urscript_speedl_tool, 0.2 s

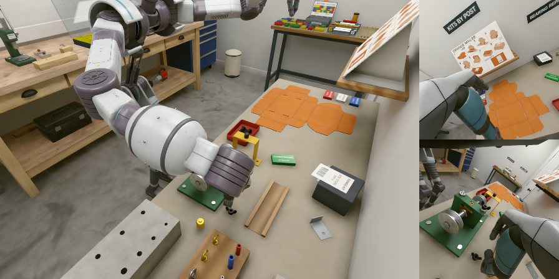R 78 565 441, 1 100 1, 46 -1 89, 15, tips 25 33 134, 26 83 135, 9 54 93. L 293 194 1153, 0 100 0, -91 0 42, 119, tips 22 14 152, 30 -130 154, 6 -130 154. Base. Camera 656, 0 63 78, 100 0 0

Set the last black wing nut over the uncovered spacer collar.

speedl(in_tool([-0.024, -0.038, 0.099, -0.01, 0.00, -0.04]), a=5) # right
rq_move(225) # right
set_thumb([0.000, 0.000, 0.000]) # right
set_index([0.000, 0.000, 0.000]) # right
set_middle([0.000, 0.000, 0.000]) # right
speedl(in_tool([0.000, 0.000, 0.000, 0.00, 0.00, 0.00]), a=5) # left
rq_move(0) # left
set_thumb([0.000, 0.000, 0.000]) # left
set_index([0.000, 0.000, 0.000]) # left
set_middle([0.000, 0.000, 0.000]) # left
set_base([0.000, 0.000, 0.00])
